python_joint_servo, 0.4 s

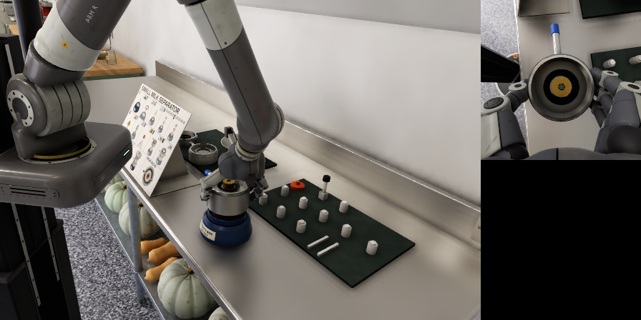R joints 20 32 29 126 7 45 -52, 414 161 141, -25 42 -87, 86 51 1, 108, tips 0 -66 176, 30 60 178, 0 65 178, -30 60 178. Torso joints 915. Base. Camera 489 -637 620, -6 90 -44, 99 9 6
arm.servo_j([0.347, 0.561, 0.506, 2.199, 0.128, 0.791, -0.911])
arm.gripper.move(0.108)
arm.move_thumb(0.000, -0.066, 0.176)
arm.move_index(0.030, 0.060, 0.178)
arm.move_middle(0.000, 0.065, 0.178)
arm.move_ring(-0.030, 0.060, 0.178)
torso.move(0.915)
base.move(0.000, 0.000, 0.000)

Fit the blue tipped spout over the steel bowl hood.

arm.servo_j([0.340, 0.621, 0.493, 2.203, 0.145, 0.709, -0.908])
arm.gripper.move(0.093)
arm.move_thumb(0.000, -0.046, 0.176)
arm.move_index(0.030, 0.051, 0.178)
arm.move_middle(0.000, 0.051, 0.178)
arm.move_ring(-0.030, 0.052, 0.178)
